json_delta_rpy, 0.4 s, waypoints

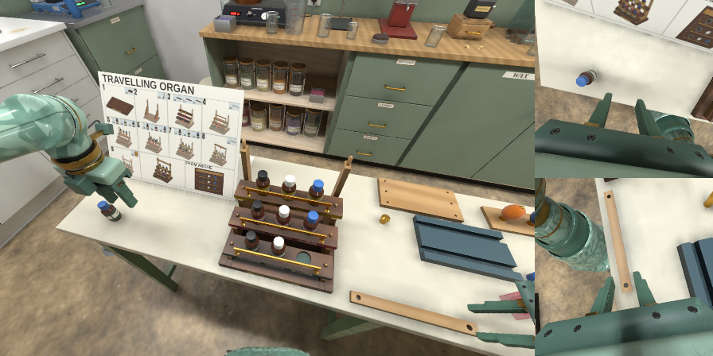R 219 -390 57, 12 46 -88, 97 -24 0, 33. L 445 332 120, 0 -1 -100, -23 -97 1, 41. Base. Head 0 50. Camera 172 0 519, 64 0 -76, 0 -100 0

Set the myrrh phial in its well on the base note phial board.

{"right": {"position": {"x": 0.0, "y": -0.2, "z": -0.1}}, "left": {"position": {"x": 22.4, "y": 85.8, "z": -9.7}, "rotation": {"roll": 0.6, "pitch": 0.1, "yaw": 0.0}}, "base": {"forward": -0.1, "left": -0.2, "turn_left": 0.0}}
